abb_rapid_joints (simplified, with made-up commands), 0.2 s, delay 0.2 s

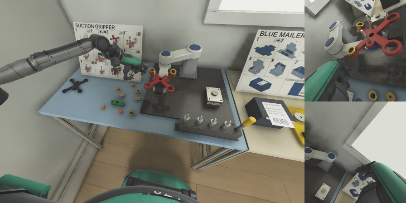R joints 117 45 -53 94 78 -114 42, 478 -213 498, 0 0 -100, 100 0 0, 96, tips 15 -12 123, 21 106 124, 4 106 125, -13 107 122, -28 104 102. L joints 81 59 -78 97 91 -52 -17, 555 189 103, 1 0 -100, -63 77 -1, 32, tips 15 -14 108, 16 -80 109, 6 -44 74, -10 -40 66, -22 -39 60. Torso joints 231. Base. Head 11 45. Camera 139 16 482, 59 14 -80, 19 -98 -3
T_ROB_R: MoveAbsJ [116.8,44.8,-53.2,94.2,77.5,-114.1,42.3], v10, fine, tool0;
T_ROB_R: g_MoveTo 96.0;
T_ROB_R: Set_thumb [14.9,-12.0,123.1];
T_ROB_R: Set_index [21.1,105.6,124.2];
T_ROB_R: Set_middle [3.9,106.3,125.3];
T_ROB_R: Set_ring [-12.5,106.7,121.6];
T_ROB_R: Set_little [-28.1,104.4,102.2];
T_ROB_L: MoveAbsJ [80.7,58.7,-77.6,96.9,91.0,-52.4,-17.0], v10, fine, tool0;
T_ROB_L: g_MoveTo 32.2;
T_ROB_L: Set_thumb [15.5,-14.4,108.3];
T_ROB_L: Set_index [15.6,-79.6,109.3];
T_ROB_L: Set_middle [6.0,-43.7,74.2];
T_ROB_L: Set_ring [-9.8,-40.2,66.3];
T_ROB_L: Set_little [-21.6,-39.1,59.5];
Set_torso [231.3];
Set_base [0.0,0.0,0.0];
Set_head [11.1,44.9];

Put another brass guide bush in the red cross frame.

T_ROB_R: MoveAbsJ [116.9,44.8,-53.2,94.1,77.6,-114.2,42.2], v10, fine, tool0;
T_ROB_L: MoveAbsJ [74.9,56.9,-81.1,92.7,89.2,-44.2,-20.5], v200, fine, tool0;
T_ROB_L: g_MoveTo 32.8;
T_ROB_L: Set_thumb [15.3,-14.5,107.5];
T_ROB_L: Set_index [15.4,-79.4,108.5];
T_ROB_L: Set_middle [5.7,-43.7,73.5];
T_ROB_L: Set_ring [-9.9,-40.2,65.7];
T_ROB_L: Set_little [-21.2,-39.2,59.3];
